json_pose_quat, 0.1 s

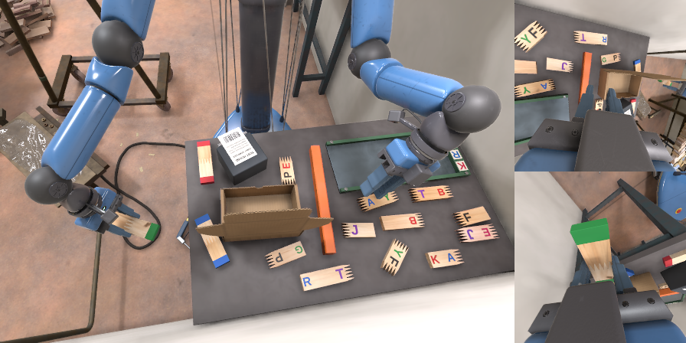R 661 -365 938, 11 36 -93, -95 30 0, 41. L 639 216 1121, 27 -39 -88, -2 -92 40, 26. Base. Camera 850 -56 1662, -43 4 -90, 2 100 3
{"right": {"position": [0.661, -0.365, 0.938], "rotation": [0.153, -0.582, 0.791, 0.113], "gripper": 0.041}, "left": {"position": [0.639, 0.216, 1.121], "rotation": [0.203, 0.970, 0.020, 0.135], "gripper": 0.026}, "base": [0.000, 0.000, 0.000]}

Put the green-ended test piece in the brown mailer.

{"right": {"position": [0.662, -0.365, 0.938], "rotation": [0.152, -0.582, 0.791, 0.113], "gripper": 0.031}, "left": {"position": [0.639, 0.216, 1.120]}, "base": [-0.004, 0.005, -0.044]}
